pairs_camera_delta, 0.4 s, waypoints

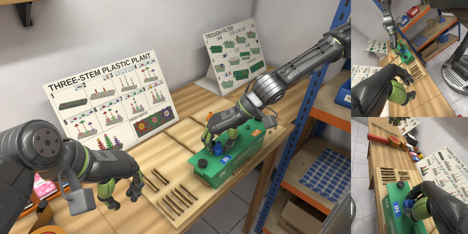R 128 94 707, 0 80 60, -100 -2 3, 20, tips 15 31 124, 21 66 125, 4 67 125, -13 60 121, -28 63 109. L -102 162 475, 1 81 59, -73 41 -54, 20, tips 15 -30 124, 24 -64 126, 6 -65 126, -10 -40 66, -21 -39 60. Base. Camera 614, 0 -80 -60

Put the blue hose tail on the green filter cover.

R: position x=-2 y=+1 z=+0 rotation rx=+0.4 ry=+30.5 rz=+22.6 grip=-14 thumb thumb_x=+1 thumb_y=+15 thumb_z=-5 index index_x=-1 index_y=-9 index_z=-3 middle middle_x=+1 middle_y=-7 middle_z=-3 ring ring_x=+0 ring_y=+0 ring_z=+0 little little_x=+0 little_y=-1 little_z=+0 | L: position x=+0 y=+0 z=-1 grip=-1 thumb thumb_x=+0 thumb_y=+0 thumb_z=+0 index index_x=+0 index_y=+1 index_z=+0 middle middle_x=+0 middle_y=+0 middle_z=+0 ring ring_x=+0 ring_y=+0 ring_z=+0 little little_x=+0 little_y=+0 little_z=+0 | base forward=+0 left=+0 turn_left=+0.0
